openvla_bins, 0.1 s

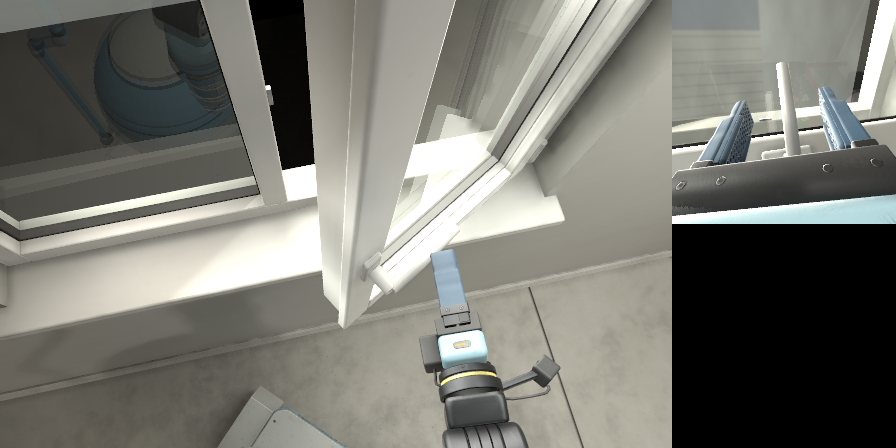R 137 65 710, -9 -83 54, 22 52 83, 68. Camera 2221, 0 -34 -94

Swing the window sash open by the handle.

129 139 121 128 128 128 255
